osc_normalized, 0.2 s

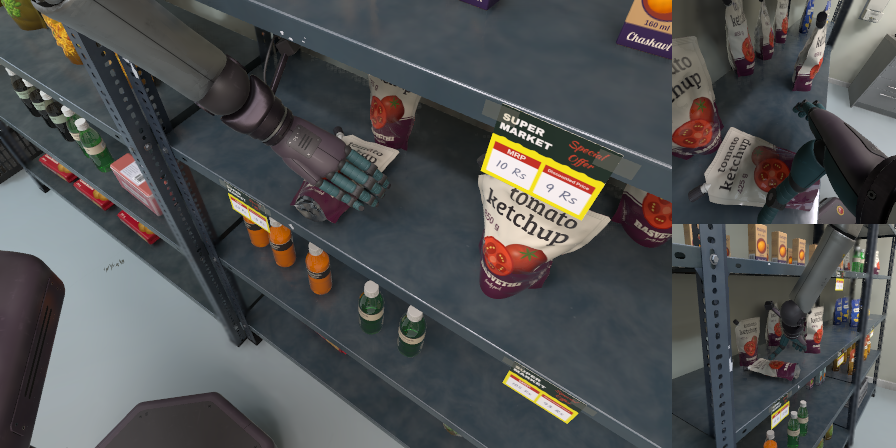R 308 -491 1002, 33 -31 -89, -71 -71 -2, 96, tips 15 -37 106, 21 130 106, 4 130 108, -12 131 104, -30 123 86. Camera -241 -441 1583, 60 -4 -80, -12 -99 -5

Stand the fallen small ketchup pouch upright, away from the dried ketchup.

[0.083, 0.139, -0.089, 0.067, 0.092, 0.111, -1.00, 0.000, 0.032, 0.032, -0.001, -0.033, 0.028, 0.005, -0.034, 0.035, -0.001, -0.032, 0.033, 0.013, -0.026, 0.028]
